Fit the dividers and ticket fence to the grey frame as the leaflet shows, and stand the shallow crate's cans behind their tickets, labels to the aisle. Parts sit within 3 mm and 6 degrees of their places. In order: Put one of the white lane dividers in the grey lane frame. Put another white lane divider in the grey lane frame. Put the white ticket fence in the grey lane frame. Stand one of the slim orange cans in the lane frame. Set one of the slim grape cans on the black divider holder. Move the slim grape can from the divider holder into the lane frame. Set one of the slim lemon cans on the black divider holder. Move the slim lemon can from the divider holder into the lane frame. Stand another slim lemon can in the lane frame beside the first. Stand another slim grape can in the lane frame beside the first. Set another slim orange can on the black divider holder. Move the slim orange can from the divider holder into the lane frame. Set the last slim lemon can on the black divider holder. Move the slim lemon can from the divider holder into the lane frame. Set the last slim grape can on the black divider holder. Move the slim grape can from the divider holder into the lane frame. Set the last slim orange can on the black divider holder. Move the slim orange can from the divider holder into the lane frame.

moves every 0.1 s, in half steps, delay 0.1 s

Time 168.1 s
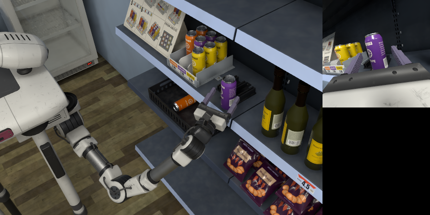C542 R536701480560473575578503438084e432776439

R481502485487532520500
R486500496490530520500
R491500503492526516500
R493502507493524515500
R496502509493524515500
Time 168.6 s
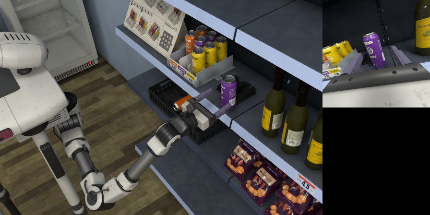C542 R532701476581491558559507420084e417763424

R498502511494524513500
R499502513497524512500
R499502516496526514500
R500500519496532514500
R500500522496538514500e526450507
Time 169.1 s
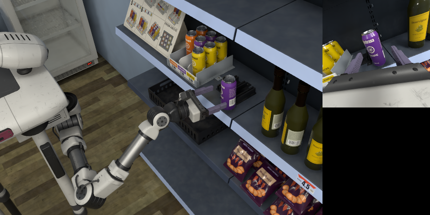C542 R531702480593505536536509407084e413750420

R502502523495542516500
R501502524496546517500
R504502524496550517500
R507500522496550517500
R512500515499550516500
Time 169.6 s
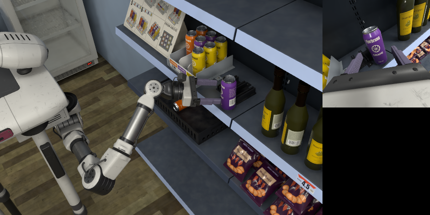C542 R531702485598518502501507400084e424734425

R519502508499550516500
R525502497497546515500
R534502488499542513500
R534502481500536512500
R528500482500526507500
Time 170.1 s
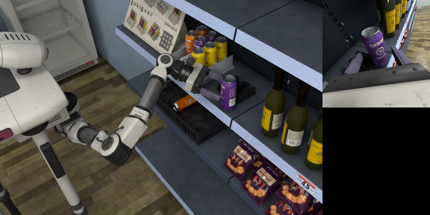C542 R537702487585531457454502411084e441717442

R519500489500516504500
R509500494
hold
hold
hold
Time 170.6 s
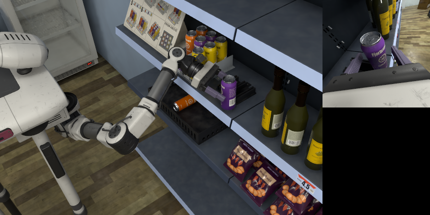C542 R541702484577535446443500418084e445713449

R500500500500498500500
R499500497500496500460
R499500497500496500460
R498500499500498500460
hold
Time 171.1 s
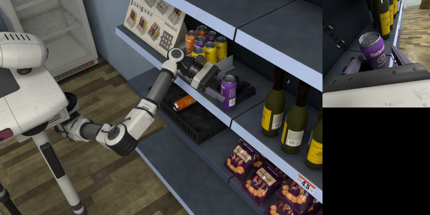C542 R541702484578535448444500417084e444714447

hold
R502500501500500500460
R500500500500500500460
R500500500500500500490
R500498500500500500490
R497486501500500500490
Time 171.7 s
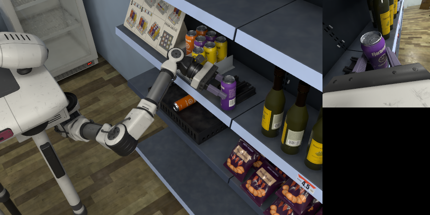C542 R541702484578535448445500417053e444714447

R492474505
R476462515501494498500
R458458528500488500500e481476492
R437458545500484500500
R424458563500480500500
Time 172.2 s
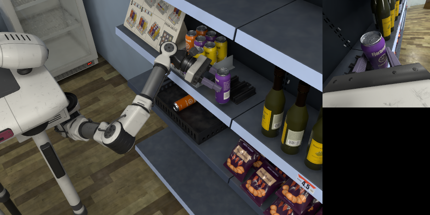C542 R535695488581535453449500414053e442710447

R417462577502476501500
R416464586501476503500
R417468592501476503500
R421472596501476503500
R429476602502476501500
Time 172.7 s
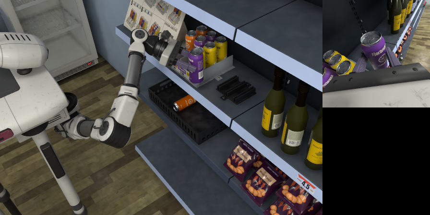C542 R513686509588537471469500405053e440705448

R441480605502476501500
R464486600500480500500
R487492589501482498500
R512502577499486497500
R530510565499490497500
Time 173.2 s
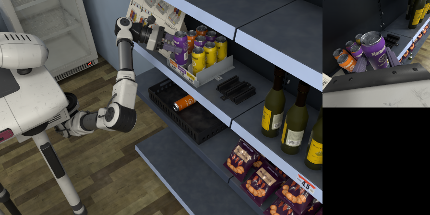C542 R503682535592537488487501401053e445699459

R539512547499492494500
R536512528
R523508512
hold
hold
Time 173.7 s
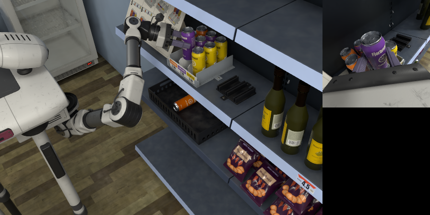C542 R511685544593535492491500400053e449699466

hold
hold
R502506501498504499500
R502514504498508499500
R502524504
R502530501
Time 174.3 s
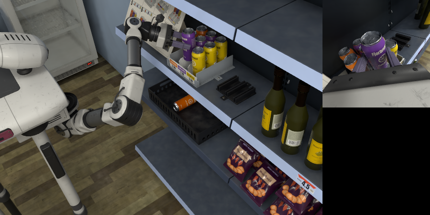C542 R511687544593534489488499401053e450699467

R503534499
R502534501
R499534502
R500532500
R500530500
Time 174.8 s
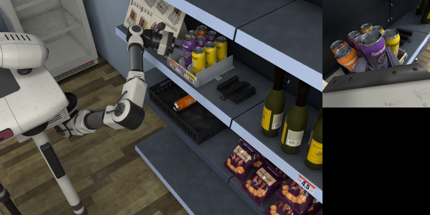C542 R511696545593534488488499401053e451702466

R500524500
R498518499
R498512499
R500506500
hold
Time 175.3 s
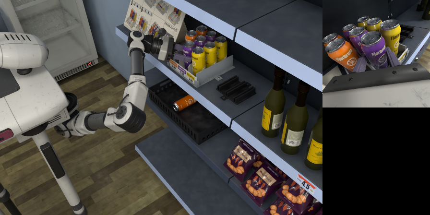C542 R511701544593534488488499401053e452705465

hold
R500502500500500500510
R500502500500500500509
hold
hold
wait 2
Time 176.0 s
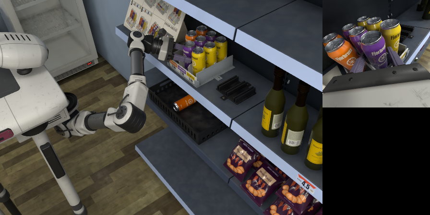C542 R511702545593534488488499401062e452705465

R490496501
R472490503
R456484505
R448480507
R446486503501498503500
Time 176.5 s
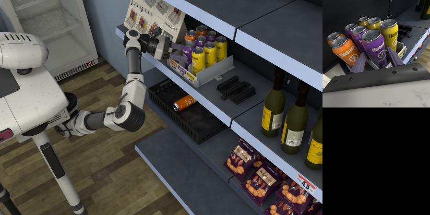C542 R506700545593534489488499401062e451703465

R443500496500492507500
R441520488500484514500
R439540484500478522500e487526454
R436564485501474527500e478526445
R436586489500472533500e470524440
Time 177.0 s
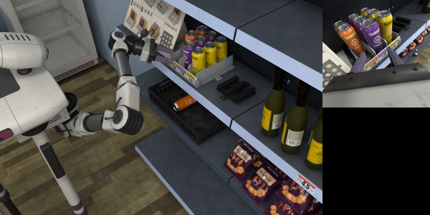C542 R492701544591541496496499400062e449705460

R437604497501472539500e483544449
R443614506506472542500e482548450
R451620516511470543500e489566455
R460624522515470543500
R472626529522472540500
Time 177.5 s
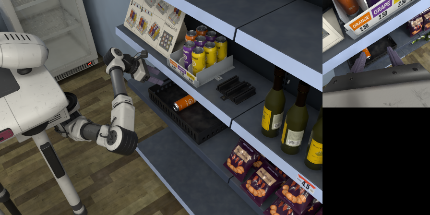C542 R475729544569569522524507403062e444717446

R486624536528472535500
R497614541532474528500
R508604543535478523500
R518590545531480518500
R528576545527482513500
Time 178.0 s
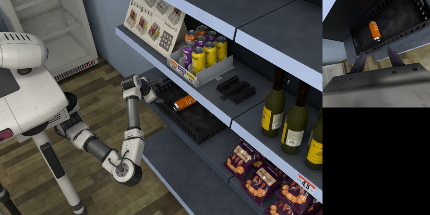C542 R472761554538575554540540417062e442755441

R542570549521482511500
R554570556516480513500
R557572559508480513500
R555572555501482513500
R546570547493482515500
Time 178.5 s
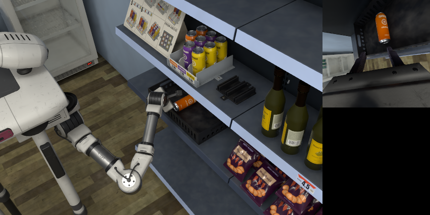C542 R484781568517567572547559434062e442776449

R537566538485482516500
R530558531476484515500
R525546528470486514500
R518534524465488513500
R513522520459488512500
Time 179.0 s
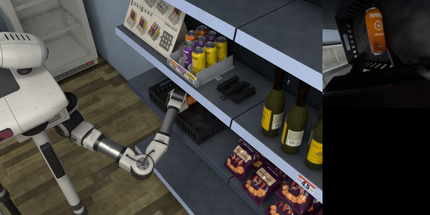C542 R493797578496579562549555433062e455772465

R511514517457490508500
R511508517457492503500
R510504514464496500500
R508502510472498499500
R506502506484498499500
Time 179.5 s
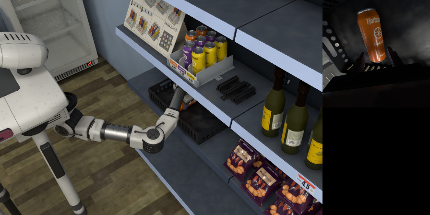C542 R496801583486595529552532421062e466756485

R502502504493498500500
R502502501
hold
hold
hold
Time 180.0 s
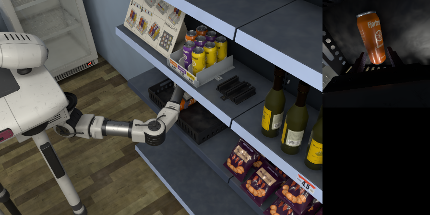C542 R497801583486597521553526419062e467753490

R506508506
R513518513
R515522517
R515522517
R514520516
R511516512500500500460
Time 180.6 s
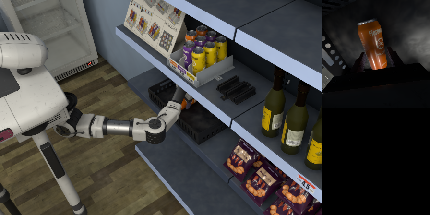C542 R500805587486597522553526419062e468754495

R507510507500502500460
R502502504500500500460
R500500500
R500500500500500500490
R500500500500500500490
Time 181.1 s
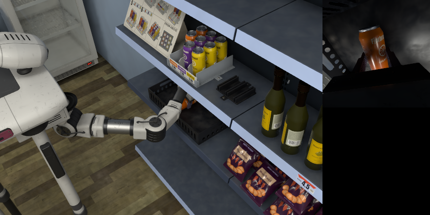C542 R502807588485597521553526419052e468755497

R500498500500500500490
R498488499503500499500
R498478499507502497500
R499474497515502491500
R498476496527502484500
R499476494535502480500
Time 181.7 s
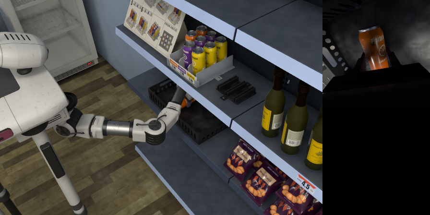C542 R502804588490595529553530421052e468755493

R500474493540502476500e471548417
R499472490540502471500
R499466487540504468500
R497452479539504466500
R494438470538504460500
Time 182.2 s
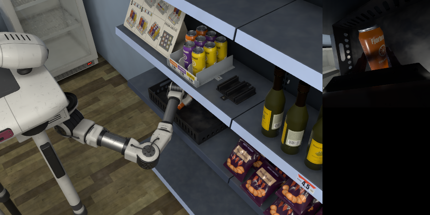C542 R502797586512581557560540431052e460766471

R488424459533504460500
R480420449529504462500
R473426435523504465500
R465436422518504469500
R459444409512502474500
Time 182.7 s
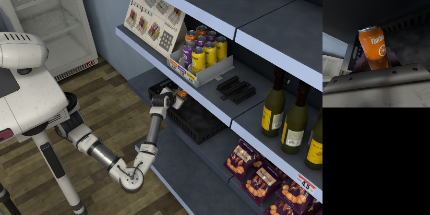C542 R497777572540550576572534439052e443777450

R455446400507500478500
R459444395501498484500
R465442392497498486500
R474436393496500488500
R481432397496502488500
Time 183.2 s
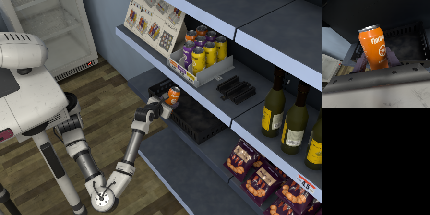C542 R486762544549540578577523440052e418777430

R490428408496504488500
R500424419498508489500
R516412432500514488500
R529402440503518485500
R539392447502520482500
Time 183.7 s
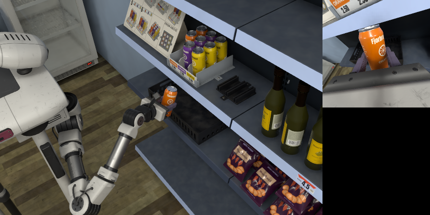C542 R485744524557536574575514435052e403768420

R549388451502522482500
R557386456505524482500
R563388458506524480500e525438497
R567398463506524480500
R571412467508524481500
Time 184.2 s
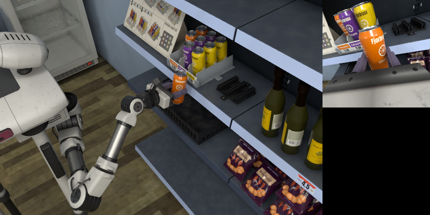C542 R498715512576523561562504421052e408753418

R576436478508522481500
R582456484506518483500
R585478491506516483500
R583496497505516484500
R570512502505512489500e543526526
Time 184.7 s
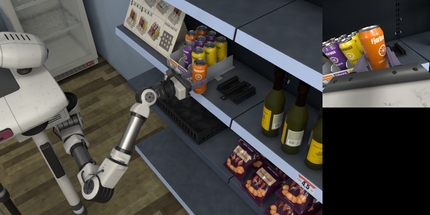C542 R521699506589505546546500411052e419747423

R549518505502508494500
R525516502
R508508503501502498500
hold
hold
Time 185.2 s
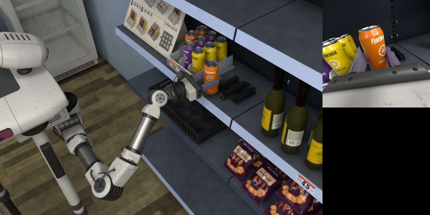C542 R530702506591500541541500409052e426752427

R500498500
hold
R500500500
R497510501
R497518501
R499520502
R500516500
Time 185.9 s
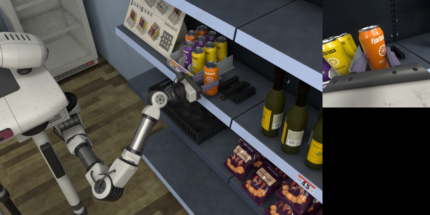C542 R529704506591500541541500409052e426754427

hold
hold
hold
R500504500499500502531
hold
hold
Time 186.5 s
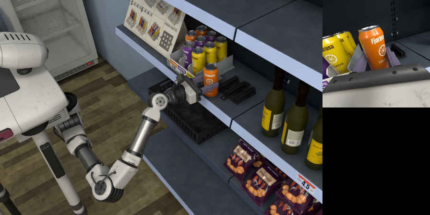C542 R529705507591500541541500409052e426756427

hold
hold
hold
hold
hold
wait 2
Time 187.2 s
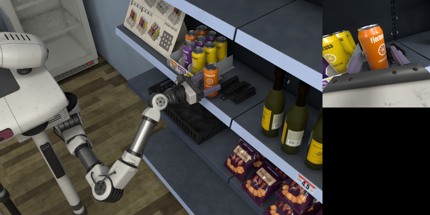C542 R529706507591501541541500409079e426756427

R492494495499498502500
R477484485498494503500
R466476478496488507500
R465478480495484511500e456442472
R482480488494482513500
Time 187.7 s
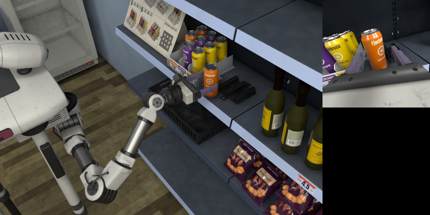C542 R524703503589505546546499411083e421751424

R503484502492482512500
R522488514492484512500
R531494522493488510500
R526496519496492507500
hold
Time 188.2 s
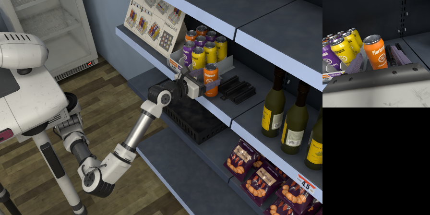C542 R526699505581516557558500418083e422739424

R503500502
R500500500
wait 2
R500500500500500500460
R500500500500500500460
R500500500500500500460
hold
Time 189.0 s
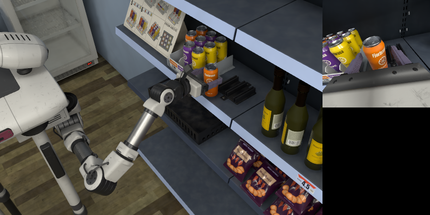C542 R528699506580518558559500419083e424738425

R500500500500500500460
R500500500500500500460
R500500500500500500490
R500500500500500500490
R500500500500500500490
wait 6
R500498500
R497488501
R493474500500502500500
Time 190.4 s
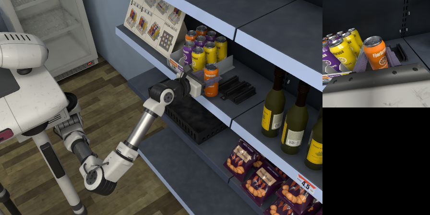C542 R528699507580518558559500419053e424738425

R477460502500506500500
R459452504500510500500
R440448511501514503500
R428450523501516503500e580568545
R423456538502520501500
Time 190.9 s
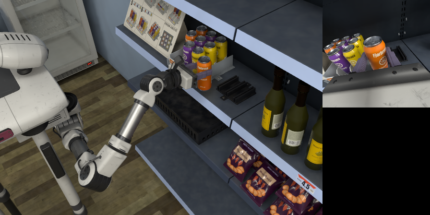C542 R520689508583519552553500415053e420729424

R434472550508522503500e611554579
R429468573507520500500
R435478589511520502500
R442482596509520501500
R451486597509520501500
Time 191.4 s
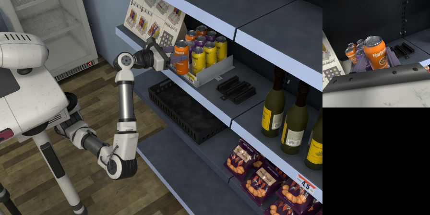C542 R501681523591518537536505407053e442734439

R471494593504522500500
R487498582500524500500
R504502572497526501500
R516506560494528501500
R527508551491528499500
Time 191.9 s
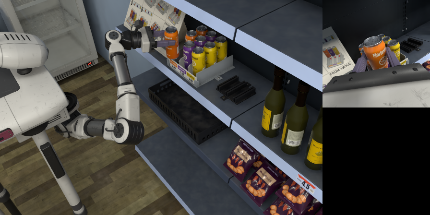C542 R495679546597518517516508402053e450710457

R532510540489528498500
R529508528491522499500
R523506520496514500500
R511502509497508501500
R502500504
